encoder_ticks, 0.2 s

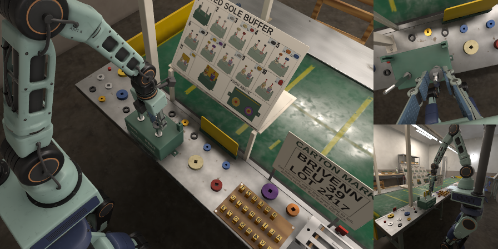R joints 1 18 2 135 0 19 -2, 403 11 170, 14 1 -99, 5 -100 -1, 34. Torso joints 398. Base. Camera 36 -508 1060, 40 41 -82, 72 -70 0
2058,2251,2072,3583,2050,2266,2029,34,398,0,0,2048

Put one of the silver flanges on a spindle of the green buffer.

2054,2306,2067,3587,2044,2207,2033,24,398,0,0,2048
